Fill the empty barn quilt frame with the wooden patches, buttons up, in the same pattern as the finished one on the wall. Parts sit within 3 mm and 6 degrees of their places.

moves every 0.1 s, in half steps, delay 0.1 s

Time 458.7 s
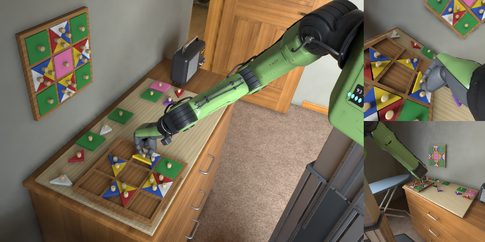C537 R490681437498600501411498546003t515534625i516560626m506544572r490540564e571620472

hold
R499508496500500497500
R497516494503500494500
R497522494500500494500
R499522499
R500520500499500499500
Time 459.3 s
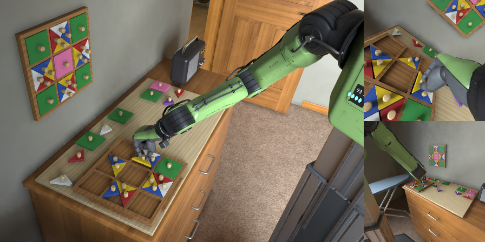C537 R490684437501600502411500546003t515534625i516560626m506544572r490540564e570622469

R499514499499500499500
hold
R499502499
hold
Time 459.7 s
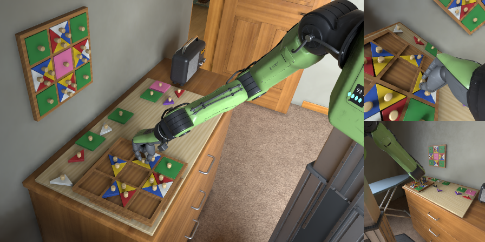C537 R490687436502600500411501546003t515534625i516560626m506544572r490540564e571623467

R500500500
hold
hold
Rt501502500i500499500
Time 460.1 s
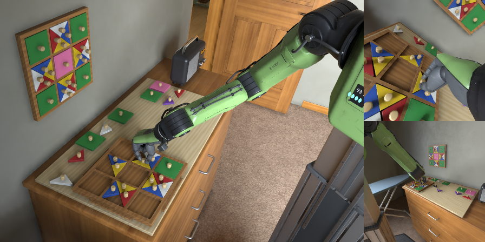C537 R489687437502600500411501546003t515534625i516560626m506544572r490540564e571623468

R500498500t500499500i500499500
Rt500498500i500502500
R500496500t500497500i500503500
R501488499t500496500i499505500
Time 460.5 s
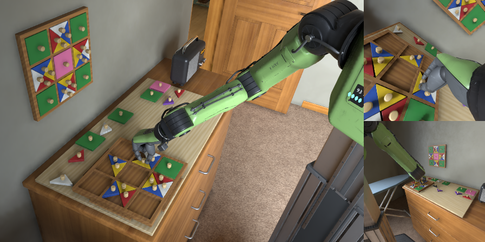C537 R489687437502600500411501546005t515532625i516560626m506544572r490540564e571623468

R497478500501500501500t500494500i499506500m500500501r500500501
R477468503504502504500t500496500
R453464507506504506500i500502500m500500502r500500502
R424474511507504504500
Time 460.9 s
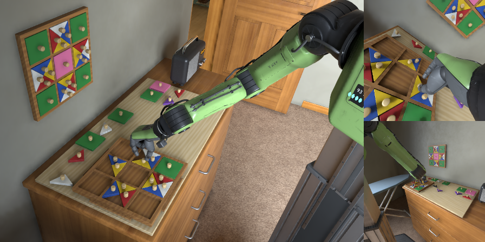C537 R485681437499600503412498547013t515527625i515566626m507544573r490540565e567622468

R404490513506504503500
R391498515503502503500
R391498515503502503500
R391498515501502501500
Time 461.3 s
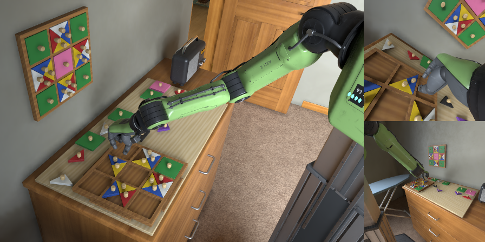C537 R467680439497600506413495548013t515527625i515566626m507544574r490540566e557623461

R392498511500502500500
R400498506497502500500
R411496501496500499500
R432496497496498499500
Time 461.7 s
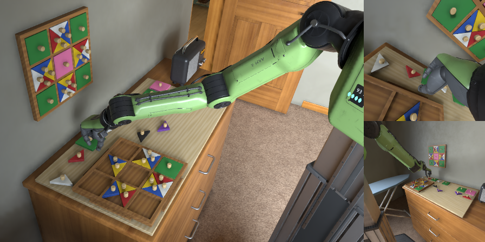C537 R443680441499600504413497550013t515527625i515566626m507544574r490540566e537618444

R451496495496498499500
R470500496
R483498497
R493500499500498500500
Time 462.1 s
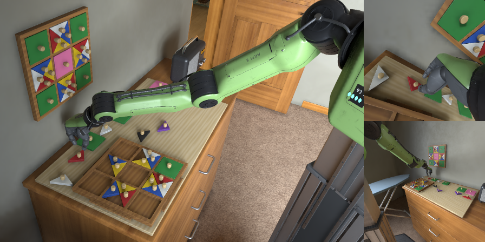C537 R436680440500600502413499549013t515527625i515566626m507544574r490540566e530614438

hold
hold
hold
R500510500500498500500
R499522499499496499500
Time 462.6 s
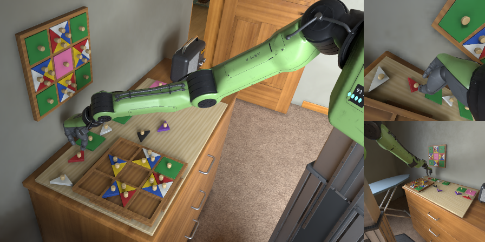C537 R435680439499600502412498548013t515527625i515566626m507544574r490540566e529613437

R499536499499494499500
R497540500497494500500
R500534500497494500500
R500520497
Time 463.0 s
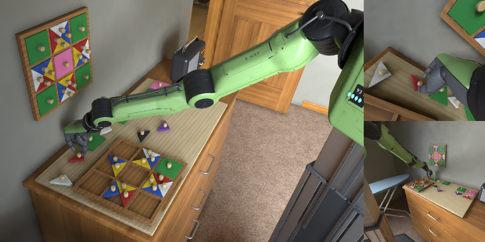C537 R435687439500600501410500545013t515527625i515566626m507544574r490540566e526611433

hold
R500502500
hold
hold
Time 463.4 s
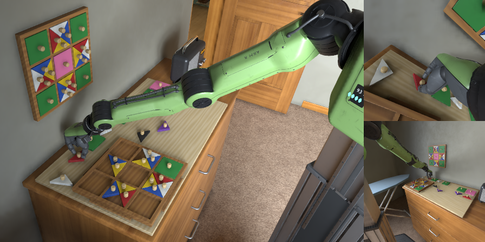C537 R435689439500600500410500543013t515527625i515566626m507544574r490540566e525610431

hold
R501502501t500508500i500494500
R503504503
Ri501493500
Rt500507499i501493499
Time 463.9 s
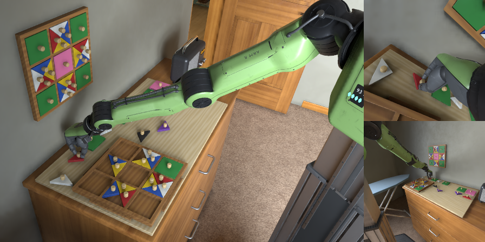C537 R435689439500600500410500543004t515533625i515561626m507544574r490540566e525610431

Rt500503499i500496499
Rt500504499i500497499m500499499r500500499
Rt501503499
R501498499m500500498r500500498
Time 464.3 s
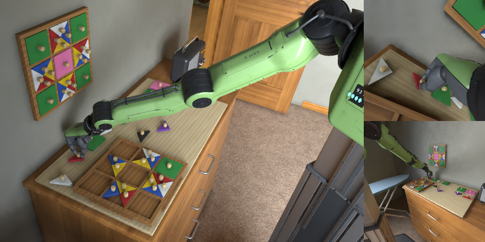C537 R435689440500600500410500543002t514534625i516560626m507544573r490540565e525610431

R501492499
R500482500503500500500
R500462500504502501500
R504444496506504503500
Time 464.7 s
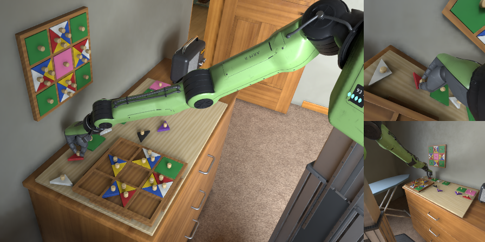C537 R435685440500600502410499544002t515534625i515560626m507544572r490540564e527612434

R514448486
R524464476
R526482475
R520494480
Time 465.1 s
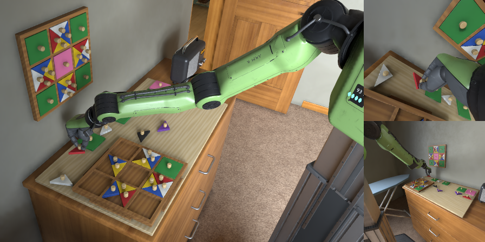C537 R439678437499600504411497545002t515534625i515560626m507544572r490540564e532616439

R510500487
R503502494
hold
hold
hold
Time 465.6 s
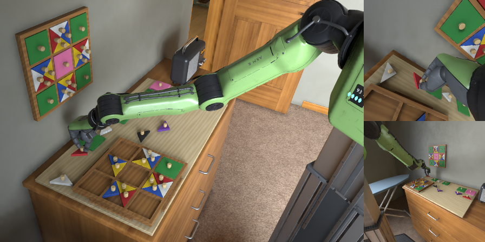C537 R441677435499600504411498545002t515534625i515560626m507544572r490540564e535617440

B493500502
B481500504
B467500507
B455500510
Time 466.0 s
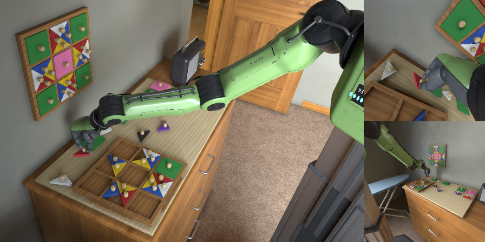C537 R443678435499600504410498544002t515534625i515560626m507544572r490540564e537617441

B445499512
B438499514
B434499513
B433499512
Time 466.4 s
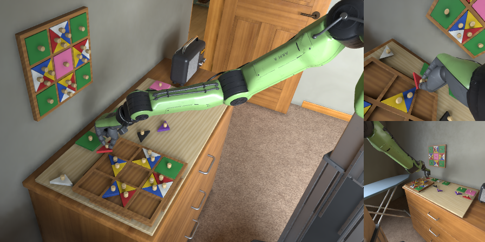C537 R462677442499600504409498541002t515534625i515560626m507544572r490540564e553617450

B435499513
B441499512
B450499510
B461500507
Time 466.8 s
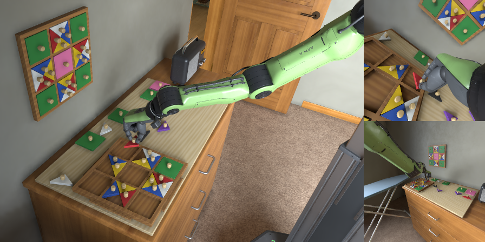C537 R482677451498600503408497538002t515534625i515560626m507544572r490540564e573617462

B473500505
B487500502
hold
hold
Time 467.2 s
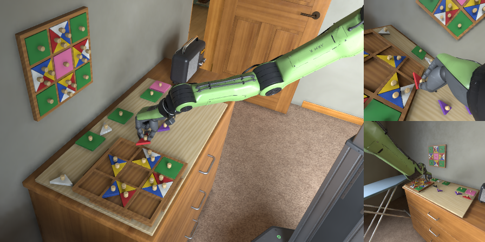C537 R489677455498600503407497537002t515534625i515560626m507544572r490540564e582617468

Rt499503499
hold
hold
hold
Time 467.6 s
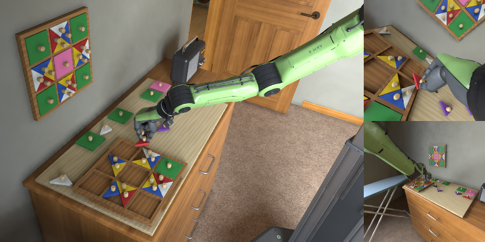C537 R488677454499600503407498537002t514534625i516560626m507544572r490540564e582617467

hold
hold
R497500489499500499500
R496500476496500499500
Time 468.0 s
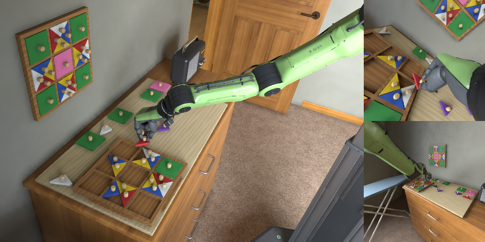C537 R488677454499600503407498537002t514534625i516560626m507544572r490540564e582617468

R492504460493498499500
R490512453492498497500
R493516465494498497500
R497518483
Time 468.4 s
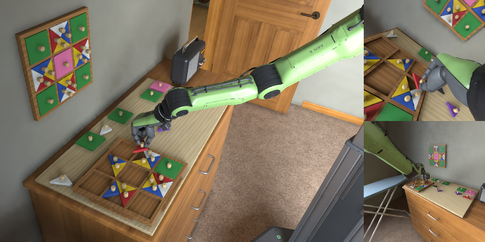C537 R487679445501600498407501536002t514534625i516560626m507544572r490540564e579616461

R500512497
R500504500500500500500
hold
Rt501503499
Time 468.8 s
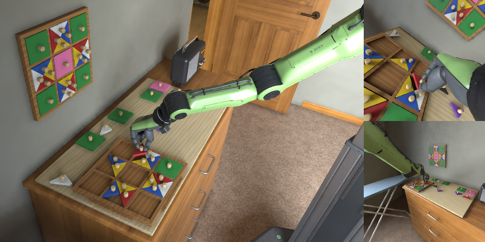C537 R487681445501600498407502535002t514534625i516560626m507544572r490540564e579616460

hold
hold
hold
hold
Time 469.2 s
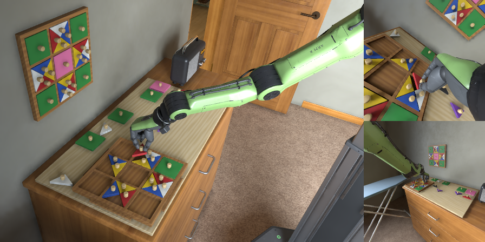C537 R487681445501600498406502535002t515534624i516560626m507544572r490540564e579616459

R501490501
R501482507501502501500
R504480530503506503500
R507486552506510503500
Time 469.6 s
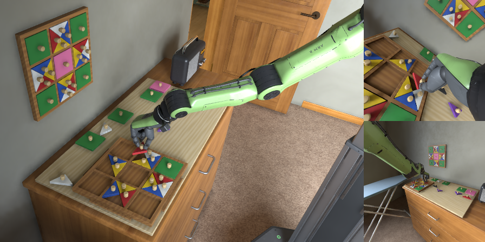C537 R487678447500600499407501537002t515534624i516560626m507544572r490540564e580616462

R511494571507512504500
R511496576508512506500
R512498569507510504500
R511496554504508504500
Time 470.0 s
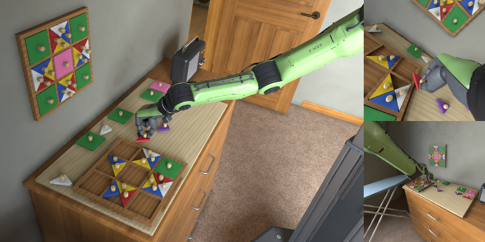C537 R489677460497600503410496544002t515534624i516560626m507544572r490540564e582617470

R508498537503506503500
R505500523503504503500
R501498510
hold
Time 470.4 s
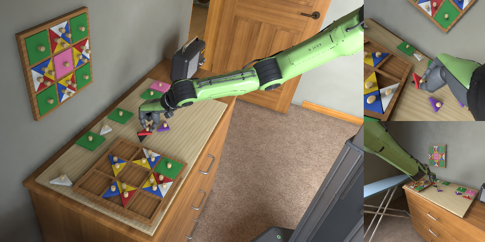C537 R490677467495600506412493547002t515534624i516560626m507544572r490540564e584617475

R500500500
hold
B500500501
B500500511
B500500528
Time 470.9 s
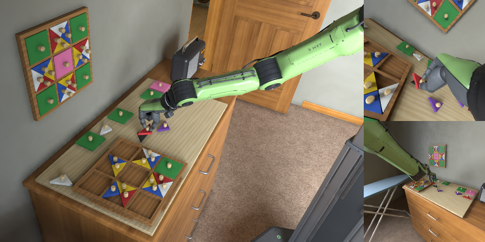C537 R490677467495600506412493547002t515534624i516560626m507544572r490540564e584617476

R500498497 B500500543
R500498494 B500500545
B500500532
hold
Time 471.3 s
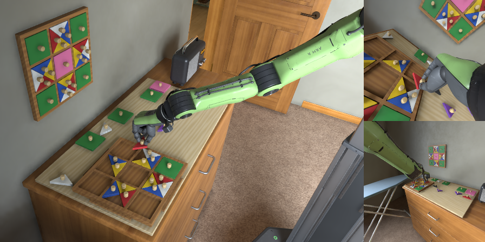C537 R487677446495600505407493537002t515534624i516560626m507544572r490540564e580617466

R501500507
R500502506500500500500
hold
hold
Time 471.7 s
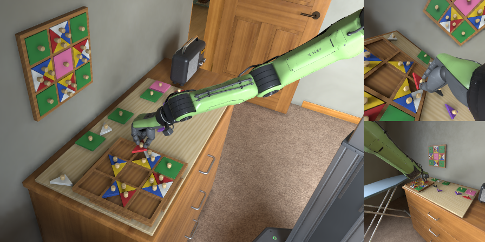C537 R487677445495600505407493536002t515534624i516560626m507544572r490540564e579617464

hold
hold
R501498501
hold
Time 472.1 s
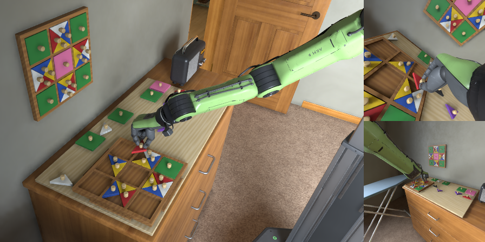C537 R487677445495600505407493536002t515534624i516560626m507544572r490540564e579617464

hold
R501508499
R501516499500498497500
R501520499
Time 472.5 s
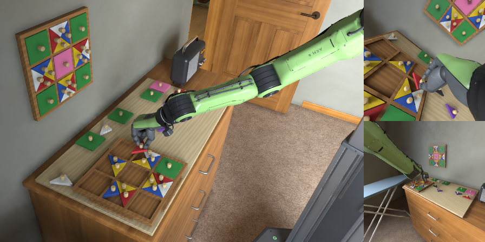C537 R487678445495600505407494536002t515534624i516560626m507544572r490540564e579617464

R501516499
R500510500
R500502500500500500500
hold
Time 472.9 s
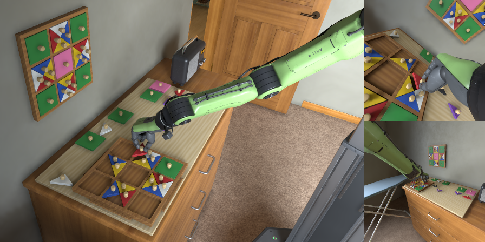C537 R487681445496600505406495535002t515534624i516560626m507544572r490540564e579617462

R501500499
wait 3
R499508499500498500500
R499516496499496501500
R499520496497496500500
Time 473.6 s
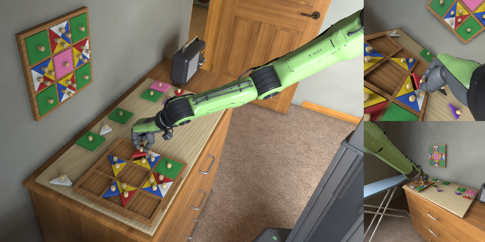C537 R487683444496600504406495534002t515534624i516560626m507544572r490540564e579617462

R500522497
R500518500
R500514500499500499500
R499508501
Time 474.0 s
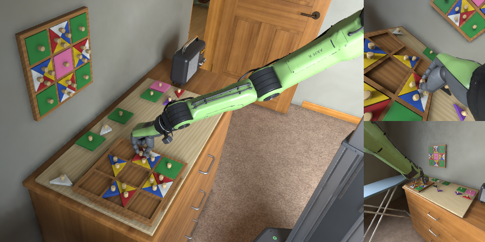C537 R487687444497600503406496533002t515534624i516560626m507544572r490540564e578617460

hold
hold
hold
hold
